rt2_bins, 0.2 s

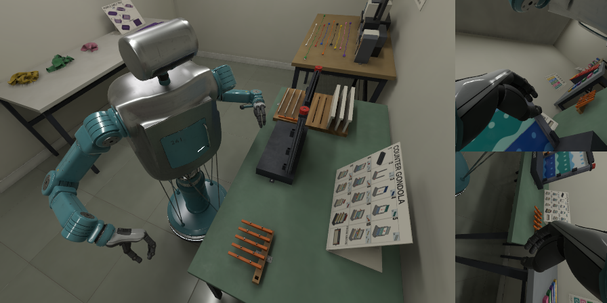R 391 -336 865, 53 -9 -85, 17 98 0, 17, tips 15 31 124, 24 63 125, 7 63 125. L 194 367 932, 75 -43 -50, -43 25 -86, 19, tips 15 -30 124, 23 -63 125, 6 -64 125. Base. Camera 747 -201 1600, -57 37 -74, 59 80 -5

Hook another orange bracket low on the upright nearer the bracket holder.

0 128 128 128 127 128 128 211 128 128 128 128 128 128 128 128 128 128 128 128 128 128 128 204 128 128 128 128 128 128 128 128 128 126 160 133
